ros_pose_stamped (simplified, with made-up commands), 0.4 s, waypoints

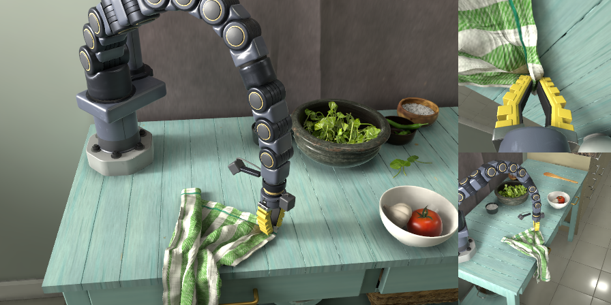R 443 25 24, 1 -1 -100, 11 99 -1, 0. Camera 792 -529 669, -52 62 -58, 77 64 0
pose: {position: {x: 0.4434, y: 0.0251, z: 0.0244}, orientation: {x: 0.057, y: 0.998, z: -0.004, w: 0.003}}
gripper: {position: 0.0002}

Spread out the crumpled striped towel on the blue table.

pose: {position: {x: 0.4727, y: 0.0678, z: 0.0388}, orientation: {x: 0.053, y: 0.999, z: 0.000, w: 0.002}}
gripper: {position: 0.0011}
